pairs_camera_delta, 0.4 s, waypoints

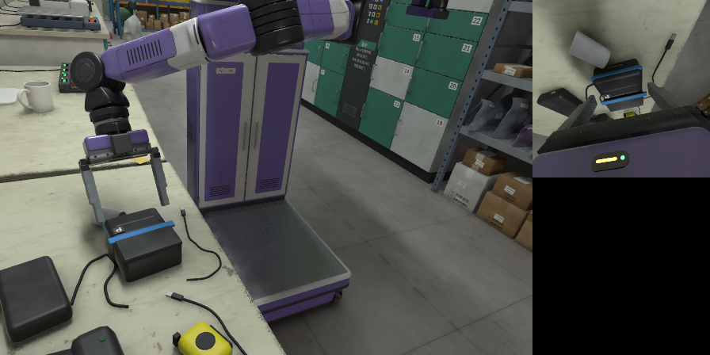R -255 58 661, 24 97 2, 81 -21 55, 110. Camera 470, 11 -87 -48

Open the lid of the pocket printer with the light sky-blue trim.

position x=+10 y=+42 z=-1 rotation rx=-3.4 ry=+0.7 rz=-1.9
